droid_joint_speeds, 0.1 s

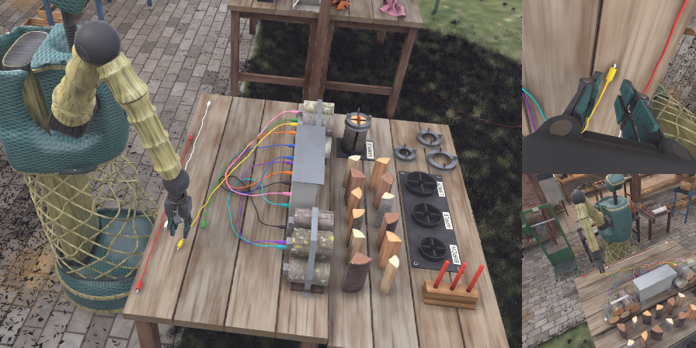R joints 156 24 -26 131 -28 -19 93, 469 -485 78, -1 0 -100, -98 17 1, 33. Torso joints 634. Base. Camera 710 -1628 1405, 2 74 -68, 100 2 5

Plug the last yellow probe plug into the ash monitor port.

[-0.27, -0.05, 0.08, 0.03, 0.15, 0.29, 0.16, 0.73, 0.009, 0.000, 0.000, 0.00]
